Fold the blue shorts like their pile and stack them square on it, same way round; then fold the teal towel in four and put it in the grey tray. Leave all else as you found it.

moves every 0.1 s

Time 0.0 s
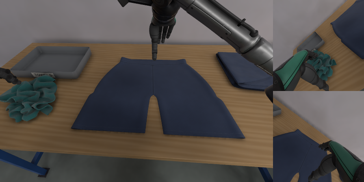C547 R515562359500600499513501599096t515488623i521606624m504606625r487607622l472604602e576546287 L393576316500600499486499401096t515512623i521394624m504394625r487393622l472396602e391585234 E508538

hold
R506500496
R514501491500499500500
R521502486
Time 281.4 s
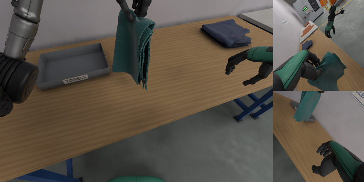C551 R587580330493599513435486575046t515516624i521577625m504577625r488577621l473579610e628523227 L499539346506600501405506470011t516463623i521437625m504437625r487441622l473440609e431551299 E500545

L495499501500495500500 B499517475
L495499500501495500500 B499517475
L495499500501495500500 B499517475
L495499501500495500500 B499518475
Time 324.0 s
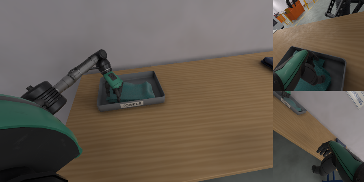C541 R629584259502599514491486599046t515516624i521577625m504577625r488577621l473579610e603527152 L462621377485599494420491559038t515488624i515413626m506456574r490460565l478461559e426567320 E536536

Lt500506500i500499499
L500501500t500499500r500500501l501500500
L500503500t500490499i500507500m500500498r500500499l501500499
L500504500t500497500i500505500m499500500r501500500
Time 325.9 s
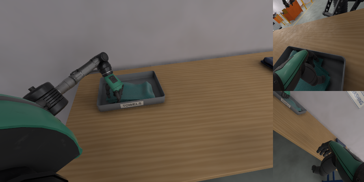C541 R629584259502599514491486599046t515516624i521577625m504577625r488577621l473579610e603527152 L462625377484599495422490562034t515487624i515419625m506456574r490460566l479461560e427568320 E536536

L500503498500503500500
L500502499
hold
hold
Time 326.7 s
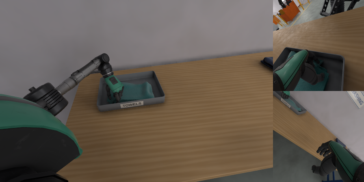C541 R629584259502599514491486599046t515516624i521577625m504577625r488577621l473579610e602527152 L461626376482598497425488565017t515476623i516431624m506456572r490460564l478461558e426568320 E536536

L498501500m500500497r500500497
L498500500500502501500t501490498i501509498
L498500499500502501500t500501501i500499501m500500499r500500499
L498500499501502501500t499509503i498491503m500500502r500500502l500500502
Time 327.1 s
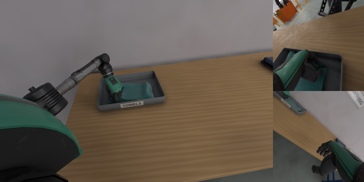C541 R629584259502599514491486599046t515516624i521577625m504577625r488577621l473579610e603527152 L461626376481598498427487567000t516464621i517442622m506456570r490460562l479461556e426568320 E536536

L498500499501502501500t499515503i498486503r500499503
L498500499501502501500t499511502i498491502m500500502r500499503
L498500500500502501500t499509502i499495501m500500502r500500502l500500502
L499500500500503501500t500504501i500500501m500500502
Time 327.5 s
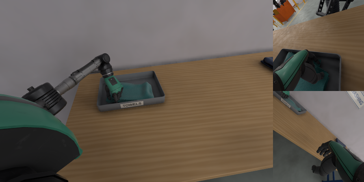C541 R629584259502599514491486599046t515516624i521577625m504577625r488577621l473579610e603527152 L460626376479598500430485569019t515478625i515430625m506457572r490460566l479461559e425568320 E536536

L499501499501503501500m500500502r500500501
L498501499501503501500t500498500i500502500
L497501500501503501500t500492499i500504499l500500499
L498501500501503501500t501487498i501509498m500500498r500500497l500500498
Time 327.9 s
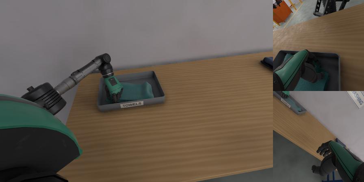C541 R629584259502599514491486599046t515516624i521577625m504577625r488577621l473579610e602527152 L459626376478598503433483572015t515475625i515433625m506457574r490460566l478461559e425568320 E536536

L498501499502504501500t502481495i502515495m500500497l501500497
L498500499502504502500t502478493i503519493m500500497r500500497
L498500499501504502500t501482494i502515495m500500497r500500497l501499497
L499500499501504501500t501490497i501508498m500500497r500500497
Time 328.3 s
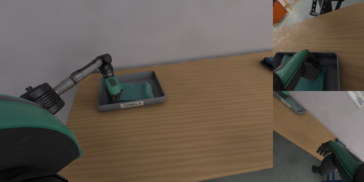C541 R629584259502599514491486599046t515516624i521577625m504577625r488577621l473579610e603527152 L458626375476597506437480575000t516457620i517448620m506457570r490460563l479461556e424568319 E536536

L499500500501503501500t500496499i500503500m500500497l501499498
Lt500498500i500501500m500500497r500500497l500500498
L500500500t500500501i500499501m500500497l500500498
Lt500502501i499498501m500500497r500499497l500500498
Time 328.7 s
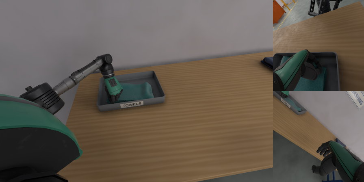C541 R629584259502599514491486599046t515516624i521577625m504577625r488577621l473579610e603527152 L458626375476597507440479577000t515458621i517446623m507456566r490460559l479460553e424568319 E536536

Lt500503502i499497502m500499498l500499498
Lt500504502i499497502r500498499l500499500
Li500497501m500500502r500499501l500500501
Lm500500503r500500503l500501503
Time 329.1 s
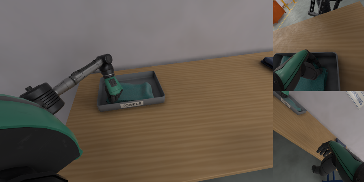C541 R629584259502599514491486599046t515516624i521577625m504577625r488577621l473579610e603527152 L458626375476597507440479577000t515461623i516443624m507456566r490458558l478459553e424568319 E536536

L500500500m500501504r500501503
L500499500t500502501m500500502
L500496500i499499501m500500502r500500502l501500502
L500493500t500504501i499498501m500500504r499500503l501501503
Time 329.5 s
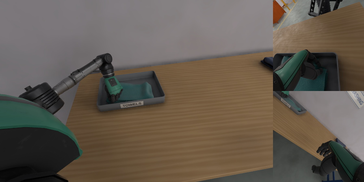C541 R629584259502599514491486599046t515516624i521577625m504577625r488577621l473579610e603527152 L458625375476597507440479577000t515463624i516441625m507456569r490459561l479460556e424567319 E536536

L500491500t499504501i499498501m499500505r499500504l500501504e497494501
L500491500t499505500i499497500m499500505r500500502
L501494500499498499500t500505500i500496500m500500502r500500502l500500502
L501498500499496499500t500503500i500498500m500500501r500500502
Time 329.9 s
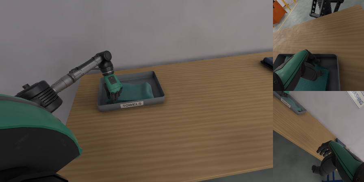C541 R629584259502599514491486599046t515516624i521577625m504577625r488577621l473579610e603527152 L459623375476597506438480576006t515468624i516438625m506456574r490459565l478461559e423566319 E536536

L502500500499496499500t500505500i499495500
L501500500498496500500t500503500i499497500
L502500499498495500500t500505500i499494500
L502500499499495499500t500502500i500497500
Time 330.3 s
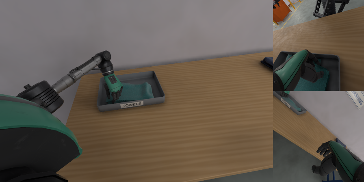C541 R629584259502599514491486599046t515516624i521577625m504577625r488577621l473579610e603527152 L459623375476597502433482572013t515473624i515434625m506456574r490459566l479461560e424566320 E536536

L502500500499496499500t500506500i500494500
L501500500499496499500t500503500i500498500
L502500500498496499500t500506500i500494500
L502500500498496500500t500502500i500498500
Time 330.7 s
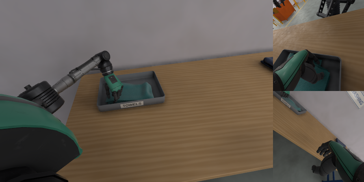C541 R629584259502599514491486599046t515516624i521577625m504577625r488577621l473579610e603527152 L460623375478597499428484568020t515478624i515429625m506456574r490459566l479461560e424567320 E536536

L502500499499496500500t500506500i500494500
L502500499499496499500t501503500i500498500
L501500500499496499500t501507500i500494500
L501500500499496499500t500505500
